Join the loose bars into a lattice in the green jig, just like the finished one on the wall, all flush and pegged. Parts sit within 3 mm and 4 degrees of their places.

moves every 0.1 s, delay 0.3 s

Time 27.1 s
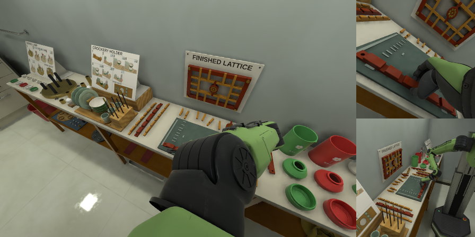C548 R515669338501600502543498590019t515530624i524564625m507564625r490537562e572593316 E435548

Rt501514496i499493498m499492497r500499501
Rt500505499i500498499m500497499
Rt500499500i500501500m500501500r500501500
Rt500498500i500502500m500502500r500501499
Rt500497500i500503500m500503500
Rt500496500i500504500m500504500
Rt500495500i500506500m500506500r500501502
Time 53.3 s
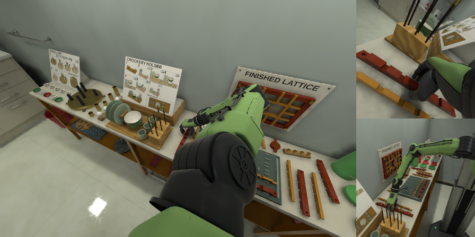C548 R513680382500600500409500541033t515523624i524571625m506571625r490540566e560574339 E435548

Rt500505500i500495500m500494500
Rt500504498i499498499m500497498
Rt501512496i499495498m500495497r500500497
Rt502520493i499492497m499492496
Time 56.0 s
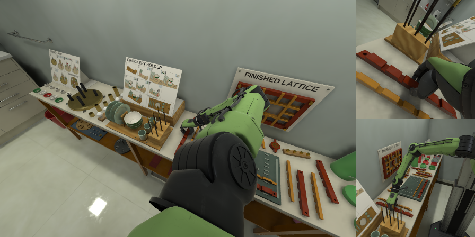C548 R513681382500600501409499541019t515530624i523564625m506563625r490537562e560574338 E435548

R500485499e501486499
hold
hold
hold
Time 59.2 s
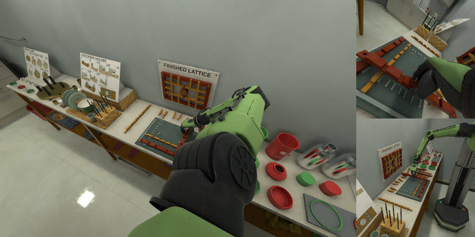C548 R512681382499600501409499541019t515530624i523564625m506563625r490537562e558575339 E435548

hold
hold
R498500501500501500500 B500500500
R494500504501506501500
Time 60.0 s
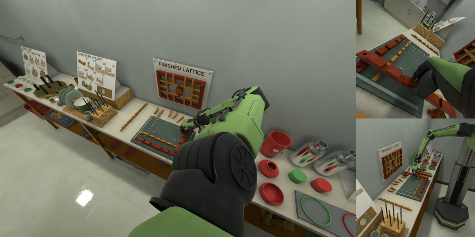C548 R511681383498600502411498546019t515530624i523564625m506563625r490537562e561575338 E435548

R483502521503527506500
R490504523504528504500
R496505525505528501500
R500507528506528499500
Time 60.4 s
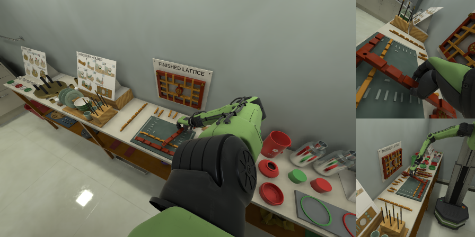C548 R503681391491599507433489573019t515530624i523564625m506563625r490537562e561583335 E435548

R501507530506527497500
R495504529504527497500
R487501527502528499500
R477498521499528501500
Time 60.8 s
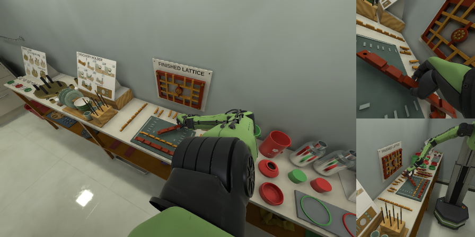C548 R502684402495598517468482593019t515530624i523564625m506563625r490537562e557595330 E435548

R470496514496527502500
R466496504494527503500
R468497495492525503500
R476497492493518502500
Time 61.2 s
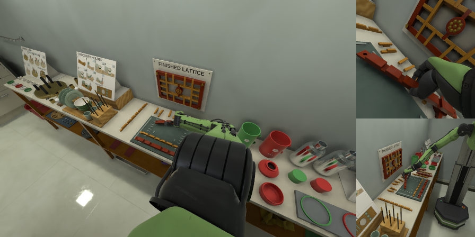C548 R496685411502598518507482598019t515530624i523564625m506563625r490537562e541608329 E435548

R486497493495511501500
R493498495
R497500497499502500500
R498499499
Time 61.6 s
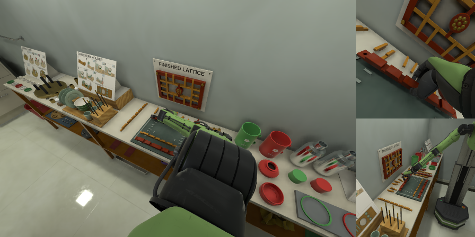C548 R484684409503600507537492593019t515530624i523564625m506563625r490537562e522614330 E435548

hold
R499500500500500500500
R500500500
hold
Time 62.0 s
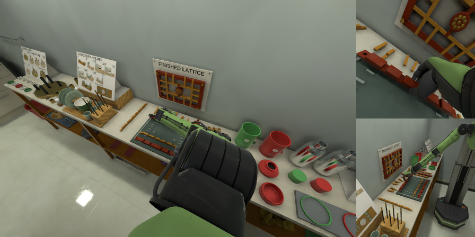C548 R483684408503600505540494591019t515530624i523564625m506563625r490537562e519615330 E435548

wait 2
R501505499
R502510498500499501500
R502510498
R501507499499500501500
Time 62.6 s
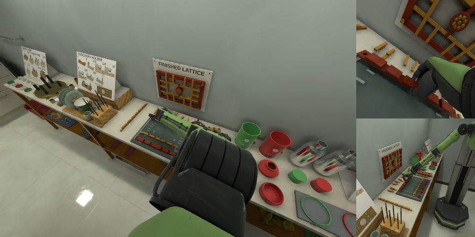C548 R483684408503600505540494591019t515530624i523564625m506563625r490537562e519615330 E435548

hold
hold
hold
hold
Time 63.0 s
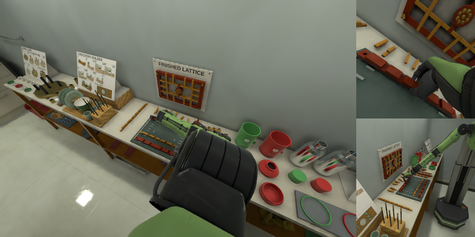C548 R483688408501600504540495592019t515530624i523564625m506563625r490537562e518615329 E435548

hold
hold
hold
R500502500
R500505500
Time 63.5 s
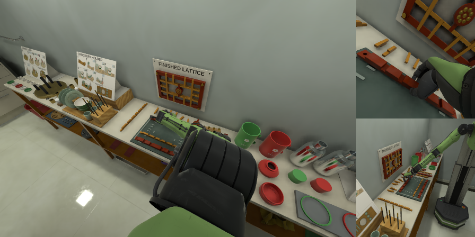C548 R483688408501600504540496592019t515530624i523564625m506563625r490537562e518615329 E435548

R500506499499500501500
R500505500
hold
hold
R500500499
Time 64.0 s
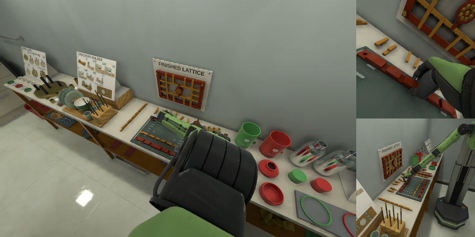C548 R483690408501600503540497592019t515530624i523564625m506563625r490537562e517616329 E435548

hold
hold
hold
hold
hold
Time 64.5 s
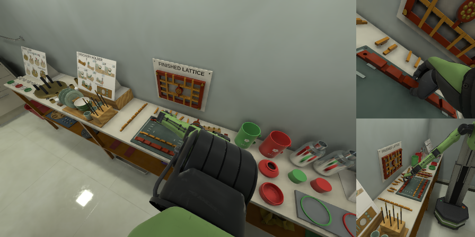C548 R483690408500600503540497592019t515530624i523564625m506563625r490537562e516616329 E435548

hold
R501500500
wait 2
Rt501510497i499495498m500495498r500499501
Rt500499500i500499500m500499500r500500501
Rt500498500i500502500m500501500r500501500
Rt500498500i500503500m500503500r500501499
Rt500497500i500504500m500504500
Rt500495500i500505500m500507500r500500501
Ri500504500r500501502
Rr500502503
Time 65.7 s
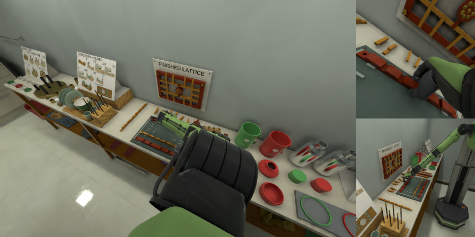C548 R483690408500600503540497592024t515527624i523566625m506566625r490537563e517616329 E435548

Rr500502502
Ri501501500
Rr500501501
hold
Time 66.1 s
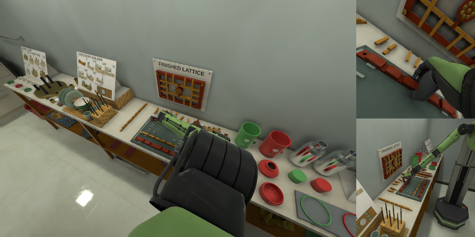C548 R483690408500600503540497592034t515522624i523571625m506572625r490539565e517616329 E435548

R500496500500500499500
R500489499501500499500
R499483499502500498500
R499480499502500498500
R503484501503498498500
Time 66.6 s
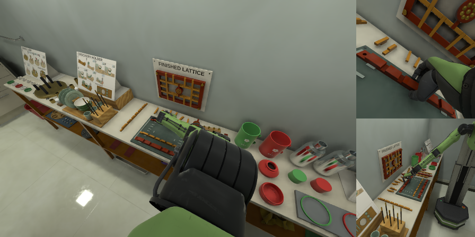C548 R483689408501600503540496592034t515522624i524572625m506572625r490540566e517615329 E435548

R508493502505492499500
R515500502507485500500
R520501501508478500500
R523500498508473500500
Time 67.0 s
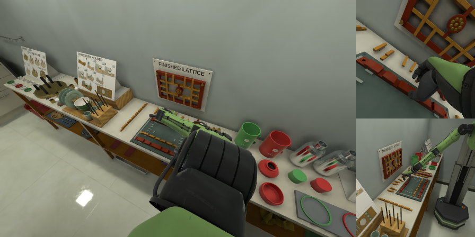C548 R484682408504600508538492592034t515522624i524572625m506572625r490540566e522614330 E435548

R525498495506471500500
R525496493504471500500
R524495491501471500500
R523494488498471500500
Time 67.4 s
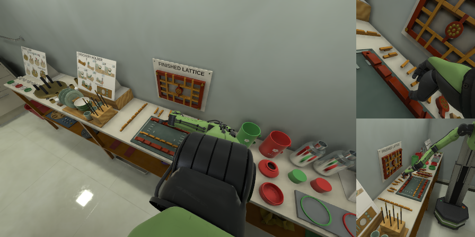C548 R493682409499598519505481598035t515522624i524572625m506572625r490540566e538610329 E435548

R522493485495471500500
R519493481493472499500
R516493478491473498500
R514493475490472497500
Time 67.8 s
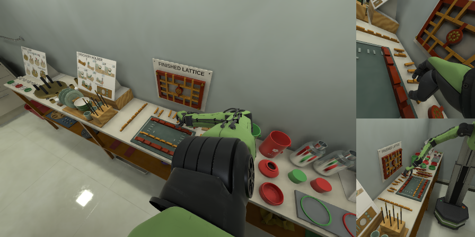C548 R502680405492598518464480591035t515522624i524572625m506572625r490540566e555595332 E435548

R513492473490472496500
R512491473489473496500
R511489473489473496500
R509490476490477497500
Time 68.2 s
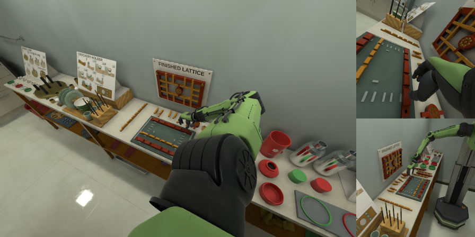C548 R509677395491600501430493571035t515522624i524572625m506572625r490540566e559579338 E435548

R506492482492484498500
R504495490495491499500
hold
hold
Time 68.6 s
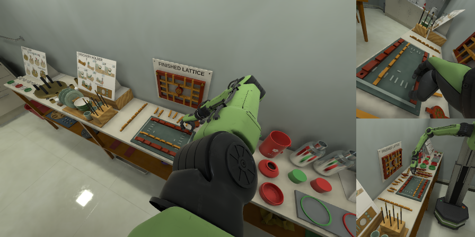C548 R514674383499599485410505542035t515522624i524572625m506572625r490540566e556568343 E435548

hold
hold
hold
R499499501
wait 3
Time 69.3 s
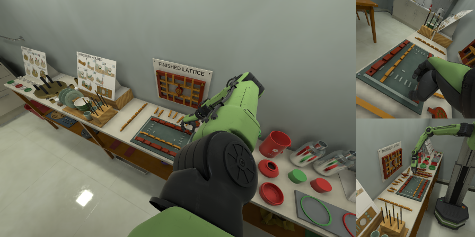C548 R515673382500598482408507537035t515522624i524572625m506572625r490540566e554566345 E435548

B502500500
B508500500
B517500500
B526500500
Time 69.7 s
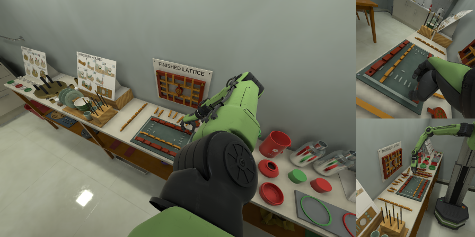C548 R514673382500598482408507537035t515522624i524572625m506572625r490540566e554566345 E435548

B535500500
B543500500
B551500500
B557500500
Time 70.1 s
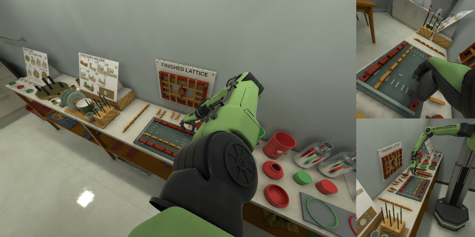C548 R514672382500598482408506538035t515522624i524572625m506572625r490540566e555566344 E435548

B562500500
B566500499
B569500499
B572500499
